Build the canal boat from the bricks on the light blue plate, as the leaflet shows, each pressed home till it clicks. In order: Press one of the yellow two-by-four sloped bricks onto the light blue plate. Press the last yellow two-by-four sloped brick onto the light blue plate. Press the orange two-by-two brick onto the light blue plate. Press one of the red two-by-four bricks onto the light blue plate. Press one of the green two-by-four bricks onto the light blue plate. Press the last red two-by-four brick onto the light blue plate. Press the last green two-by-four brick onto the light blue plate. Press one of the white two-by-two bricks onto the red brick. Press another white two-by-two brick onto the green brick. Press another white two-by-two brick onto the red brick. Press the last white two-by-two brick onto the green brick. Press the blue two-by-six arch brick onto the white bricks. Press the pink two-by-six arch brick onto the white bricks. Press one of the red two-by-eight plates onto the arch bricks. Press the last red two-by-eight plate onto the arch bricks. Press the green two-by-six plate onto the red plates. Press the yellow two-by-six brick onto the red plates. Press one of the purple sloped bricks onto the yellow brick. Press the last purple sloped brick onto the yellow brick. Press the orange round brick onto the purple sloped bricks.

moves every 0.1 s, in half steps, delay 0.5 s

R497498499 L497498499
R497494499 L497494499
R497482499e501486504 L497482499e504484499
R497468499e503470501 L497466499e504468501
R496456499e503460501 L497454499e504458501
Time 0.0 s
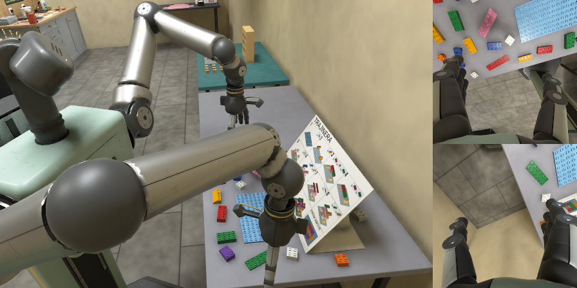C535 R522644342500600500532500595126t500425645i523574647m500574647r477574647e462554300 L507637465499600500468499405126t500576645i523426647m500426647r477426647e439541492

R496448499e499456504 L495446497e501454497
R497446499e499454504 L497446499e501454496
R497456499e501460504 L497456499e504458499
R497456499e501460504 L497456499e506458500
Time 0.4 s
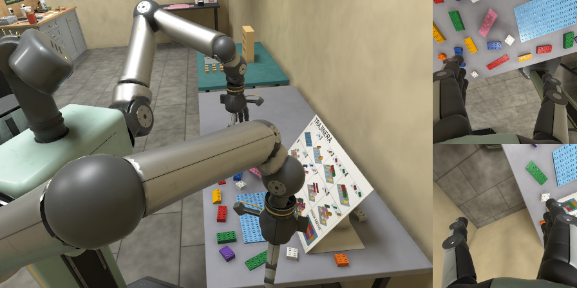C535 R523640342500600500532500595126t500425645i523574647m500574647r477574647e462550300 L507633465499600499468499405126t500576645i523426647m500426647r477426647e439537491

R497456499e501460504 L497456499e504458501
R497456499e501460504 L497456499e504458501
R495460497e503462503 L496458499e506460500
R495460497e503460501 L497458499e506458500
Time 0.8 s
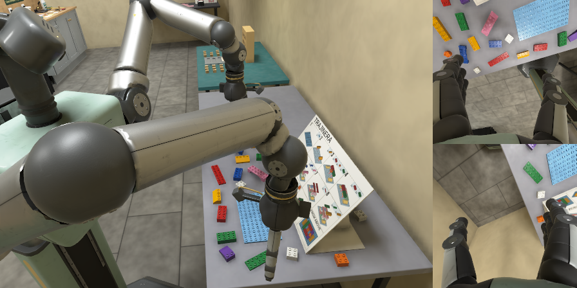C535 R522629343500600500532500595126t500425645i523574647m500574647r477574647e461541300 L507622465499600499468499405126t500576645i523426647m500426647r477426647e438527491

R497466499e505464503 L497466499e509462501
R497478499e505476503 L497478499e509474503
L497492499
hold
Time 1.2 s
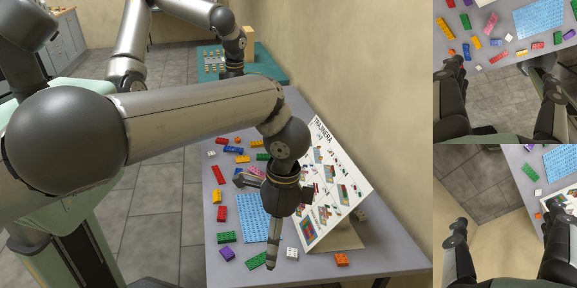C535 R522620342500600500532500595126t500425645i523574647m500574647r477574647e461531300 L507613465499600499468499405126t500576645i523426647m500426647r477426647e438518491

hold
hold
hold
Li500499500r500499500
